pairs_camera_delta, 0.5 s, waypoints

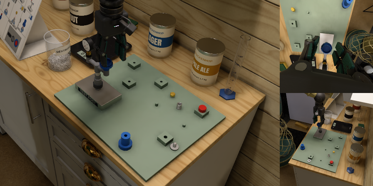R -87 -114 1021, -7 73 68, -84 33 -43, 52. Camera 827, 6 -73 -68

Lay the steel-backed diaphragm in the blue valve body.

position x=+69 y=+64 z=-24 rotation rx=-3.8 ry=+36.7 rz=+34.4 grip=-16
